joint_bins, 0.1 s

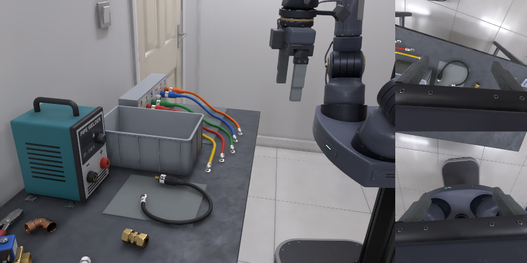R joints -72 14 -28 86 -8 96 44, 305 -30 376, 0 0 -100, 0 -100 0, 110. L joints 8 8 2 81 -20 89 -6, 414 350 317, 0 0 -100, 0 100 0, 110. Torso joints 540. Base. Camera 609 1043 527, -1 -91 -42, -100 0 2

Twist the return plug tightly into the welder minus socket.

128 127 128 129 128 128 128 255 128 128 128 128 128 128 129 255 128 135 142 128
